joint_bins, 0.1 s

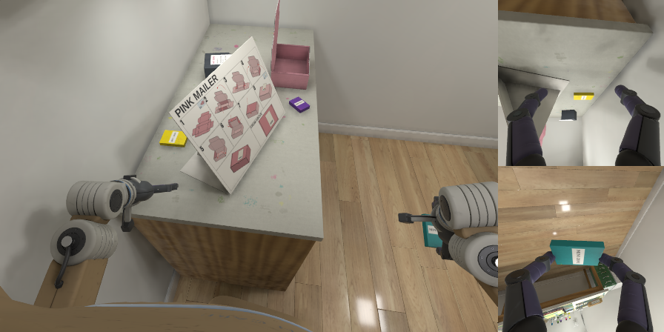R joints 20 29 -39 109 24 -105 8, 419 -335 116, 32 -35 -88, 95 14 29, 68, tips 0 -49 146, 0 36 147. L joints -18 -3 13 127 1 -70 -88, 354 371 89, 59 17 -79, -27 96 0, 108, tips 0 62 146, 0 -62 147. Torso joints 591. Base. Head 16 53. Camera 86 20 652, 58 17 -80, 27 -96 0

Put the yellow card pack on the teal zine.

128 128 128 128 128 128 128 108 128 128 128 128 128 128 137 128 132 120 122 127 129 218 128 128 128 128 128 128 128 128 128 128 128 128
